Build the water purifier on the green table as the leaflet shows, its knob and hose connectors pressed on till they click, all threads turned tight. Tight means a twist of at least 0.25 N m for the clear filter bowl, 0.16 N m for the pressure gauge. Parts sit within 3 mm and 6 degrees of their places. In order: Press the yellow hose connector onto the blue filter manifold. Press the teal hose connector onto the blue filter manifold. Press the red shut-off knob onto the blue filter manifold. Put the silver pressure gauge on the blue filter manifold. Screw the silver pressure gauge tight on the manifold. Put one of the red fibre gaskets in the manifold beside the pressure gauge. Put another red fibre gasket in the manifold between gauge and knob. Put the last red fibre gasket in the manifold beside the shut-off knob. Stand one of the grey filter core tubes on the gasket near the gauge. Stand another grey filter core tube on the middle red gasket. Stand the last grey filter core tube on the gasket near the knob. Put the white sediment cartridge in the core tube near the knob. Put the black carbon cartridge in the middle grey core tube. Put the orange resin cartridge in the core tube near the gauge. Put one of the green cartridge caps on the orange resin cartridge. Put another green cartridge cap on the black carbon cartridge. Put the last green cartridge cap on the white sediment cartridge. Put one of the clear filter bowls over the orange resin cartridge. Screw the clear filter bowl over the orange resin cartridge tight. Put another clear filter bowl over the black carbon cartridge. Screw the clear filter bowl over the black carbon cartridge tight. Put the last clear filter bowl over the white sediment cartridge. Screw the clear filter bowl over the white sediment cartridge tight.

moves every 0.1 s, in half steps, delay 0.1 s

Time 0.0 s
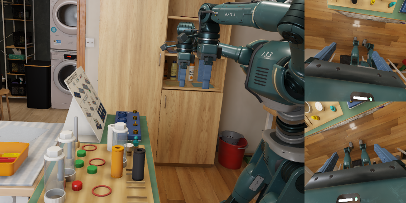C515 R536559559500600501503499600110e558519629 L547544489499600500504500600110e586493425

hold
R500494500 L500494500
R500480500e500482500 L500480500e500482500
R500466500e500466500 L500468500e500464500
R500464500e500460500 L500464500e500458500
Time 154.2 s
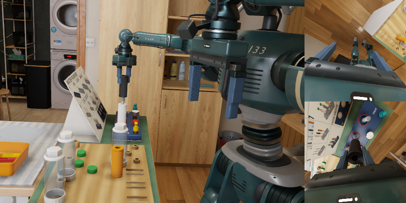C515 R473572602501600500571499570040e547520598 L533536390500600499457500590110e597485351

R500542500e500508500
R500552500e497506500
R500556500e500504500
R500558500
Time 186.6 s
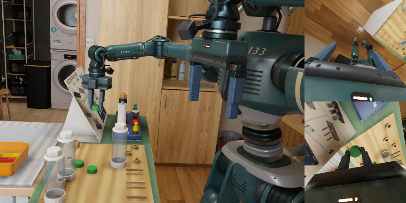C515 R453584548500600500596500472033e516525588 L533536390500600499457500590110e597485351

R523470596500510500500
R525486602500510500500
R524496603500510500500
R524500606501510499500e550500519
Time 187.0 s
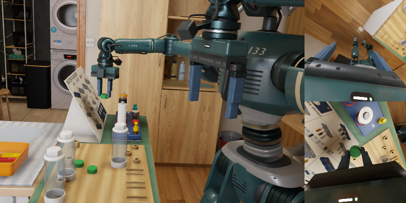C515 R458580572500600500593500464033e528523594 L533536390500600499457500590110e597485351

R524500603501510499500e545502516
R525500602500510500500e540502514
R525500602500510500500
R524502603500510500500
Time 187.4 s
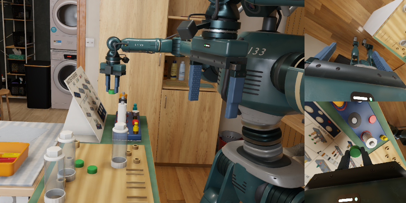C515 R464580594501600499591499458033e537523596 L533536390500600499457500590110e597485351

R525500604501510499500
R524500603501510501500
R524500600501508501500
R522506589501506499500
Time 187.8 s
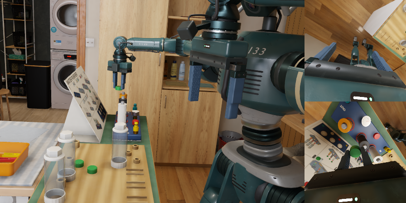C515 R468580613500600499588499452033e541522597 L533536390500600499457500590110e597485351

R518512573501506499500e494506500
R512516551
R507516531
R502510514
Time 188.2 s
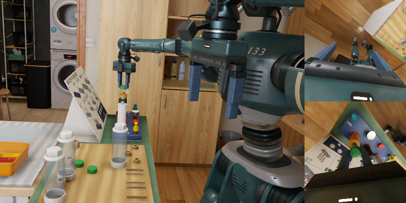C515 R471583626501600500587499450033e540523597 L533536390500600499457500590110e597485351

R500504503
hold
hold
R500508500
R500514500
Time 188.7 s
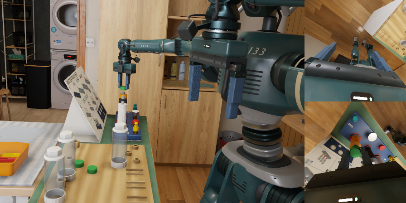C515 R471584626501600500587499450033e539523597 L533536390500600499457500590110e597485351

R500516500
R500514500
R500514500
R500514500
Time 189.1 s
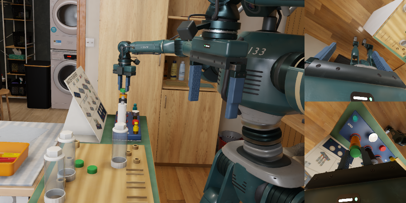C515 R471587626501600500587499450033e539523597 L533536390500600499457500590110e597485351

R500514500
R500510500
R500506500
hold
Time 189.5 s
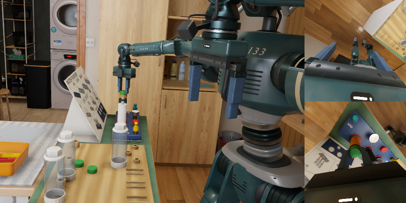C515 R471589626501600500587499450033e539523597 L533536390500600499457500590110e597485351

hold
R500502500500500500512
hold
hold
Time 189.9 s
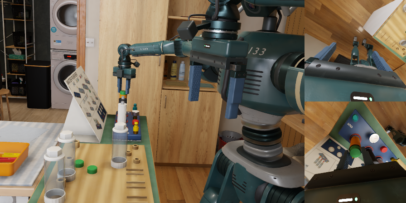C515 R471590625501600500587499450045e539523597 L533536390500600499457500590110e597485351

hold
R500492500
R499478499
R498464486500502500500
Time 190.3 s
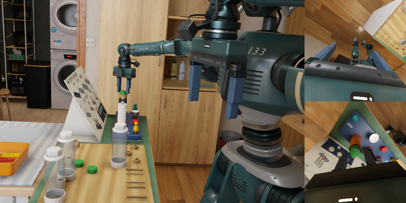C515 R471587625501600500586499450045e539523597 L533536390500600499457500590110e597485351

R497456462500506500500
R496464436500510500500e518500505
R493480412500516500500e517504504
R492492399500518500500
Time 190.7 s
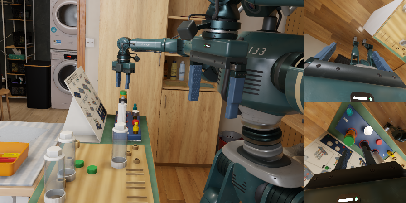C515 R470580613501600500583500444045e543523597 L533536390500600499457500590110e597485351

R492498393499520499500
R492502393499522499500
R492504393500522500500
R493508395499524501500
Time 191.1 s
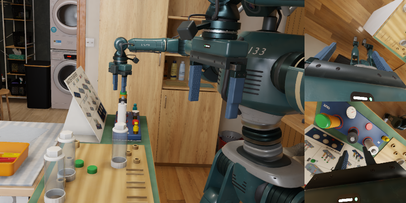C515 R468581590501600501573500432045e542522597 L533536390500600499457501590110e597485351

R492512393499524501500e475508496
R492518396499524499503
R490522398499524499500
R492526399500526500500
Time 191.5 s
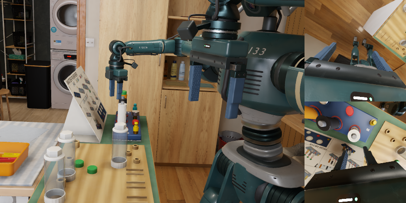C515 R467584568501600501560500420048e535523596 L533536390500600499457500590110e597485351

R493528398500526500500
R493526398499526501500
R492526399499524501500
R492526399499524501500
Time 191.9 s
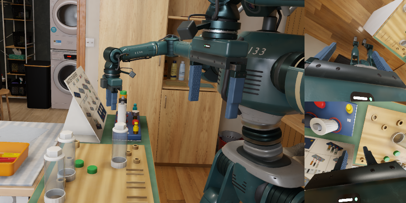C515 R465590546501600501544500410048e523524591 L533536390500600499457500590110e597485351

R492526399500524500500
R492526396500526500500
R492526396500524500500
R492526399500524500500e430512445
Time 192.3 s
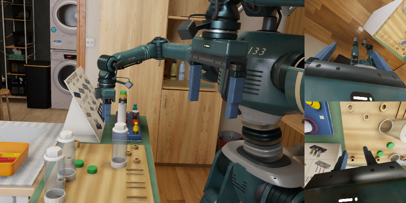C515 R463596525501600501527501404048e508528582 L533536390500600499457500590110e597485351

R492526399499524501500e433508439
R492524399499522501500
R492526399499520499500
R493528398499520499500
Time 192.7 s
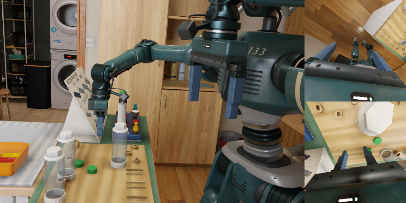C515 R461601503501600501511501401048e494530568 L533536390500600499457500590110e597485351

R493534401500518500500
R494542416499514501500
R496552439499510501500
R497552464
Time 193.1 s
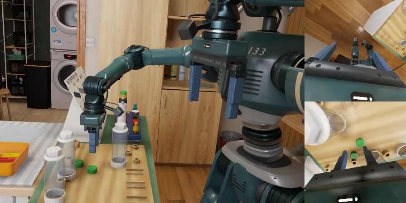C515 R460612484501600501500501400048e486536553 L533536390500600499457500590110e597485351

R499542484500502500500
R500526497
hold
hold
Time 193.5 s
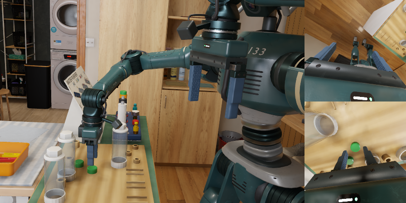C515 R460616483501600501499501400048e485539550 L533536390500600499457500590110e597485351

hold
R500508500
R500518500
R500530500
R500534500
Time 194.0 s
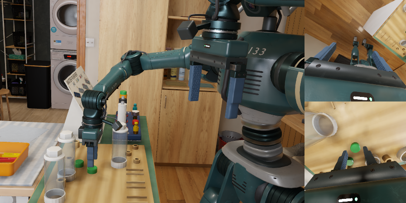C515 R460619483501600500499500400048e485540549 L533536390500600499457500590110e597485351

R500530500
R499520501
R500510500
hold
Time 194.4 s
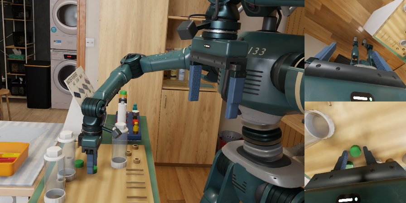C515 R460624483501600500499500400048e485543548 L533536390500600499457500590110e597485351

hold
R500500500499500501480
hold
hold
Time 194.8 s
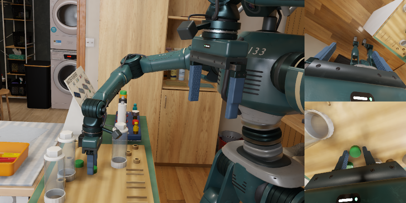C515 R460624483501600500499500400033e486543548 L533536390500600499457500590110e597485351

hold
hold
hold
R500486500500500500493
R500468500500500500504
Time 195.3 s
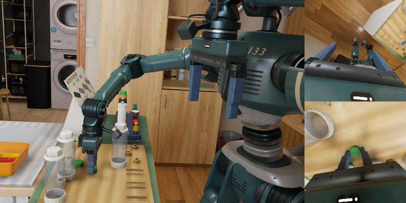C515 R460624483501600500499500400033e486542549 L533536390500600499457500590110e597485351

R500444503
R500430511e502462523
R503422533
R506426560
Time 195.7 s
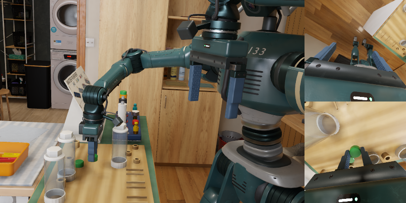C515 R460608488500600500499500400033e487535554 L533536390500600499457500590110e597485351

R509442584
R511458598
R513468602
R513470602
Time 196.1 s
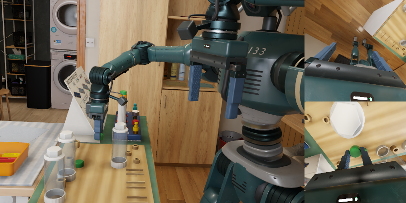C515 R463599506500600499499499400033e497530571 L533536390500600499457500590110e597485351

R510468602
R510468602
R511468604
R513468602
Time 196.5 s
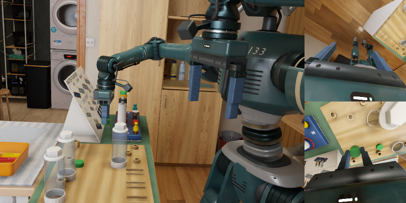C515 R465592528500600499499499400033e512526585 L533536390500600499457500590110e597485351

R513468602
R511470601
R510470602
R510470602e563496527
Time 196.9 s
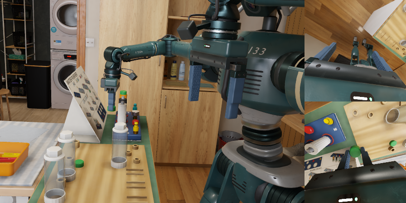C515 R468585552501600499499499400033e528523593 L533536390500600499457500590110e597485351

R511470604e563500521
R511476604e556500517
R512484605e552498512
R511490607e543498509
